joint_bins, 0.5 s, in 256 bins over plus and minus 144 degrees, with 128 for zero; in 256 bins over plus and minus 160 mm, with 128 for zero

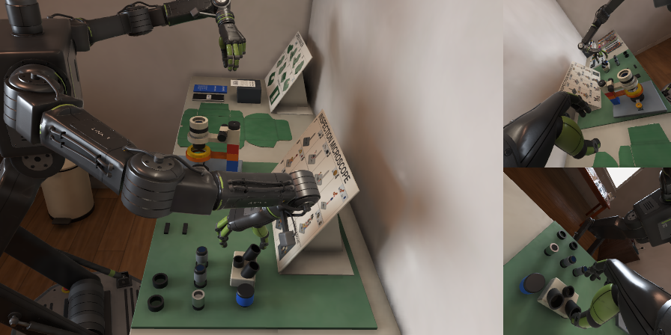R joints 76 54 -90 63 118 -103 -154, 436 -369 122, 8 25 -97, -92 39 2, 73, tips 15 2 125, 24 91 125, 6 91 125, -10 40 66, -21 40 60. L joints 88 44 -72 49 124 -92 -76, 570 290 313, 1 -18 -98, -9 98 -18, 51, tips 15 -14 124, 24 -80 125, 6 -80 125, -10 -41 66, -21 -39 59. Torso joints 437. Base. Camera 205 -1029 778, 28 79 -54, 95 -30 6

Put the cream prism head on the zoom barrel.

127 127 128 127 127 129 126 195 128 128 128 128 128 128 128 128 128 128 128 128 128 128 128 128 128 128 128 128 128 128 135 128 128 128 128 128 128 128 128 128 128 128 128 128 128 128 128 128 128 128
